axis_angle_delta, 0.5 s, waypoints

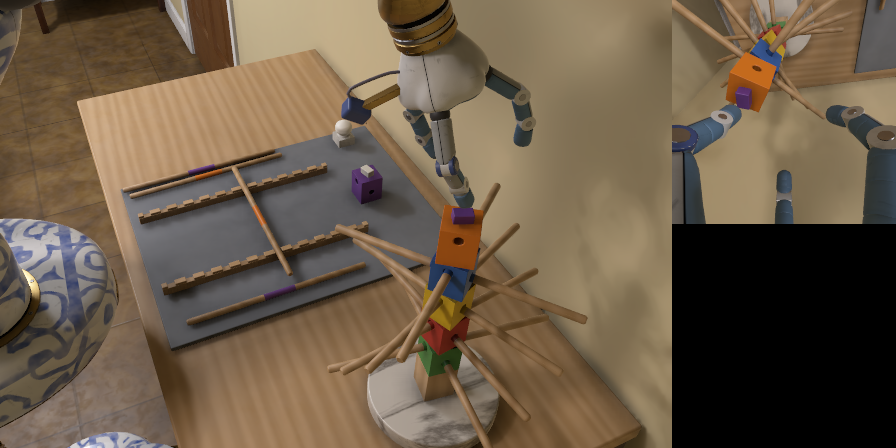R 630 -218 378, 36 -18 -92, 62 77 10, 94, tips 0 -56 147, 48 28 147, -47 28 147. Base. Camera 284 -680 807, 28 67 -68, 92 -38 0

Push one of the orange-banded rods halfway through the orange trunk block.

position: -2.5 2.4 -0.4; rotation: 0.57 0.18 -0.80 2.6; gripper: 7.2; thumb: 0.0 1.2 -0.1; index: -1.0 -0.6 -0.1; middle: 1.1 -0.7 -0.1
base: 0.0 0.0 0.0
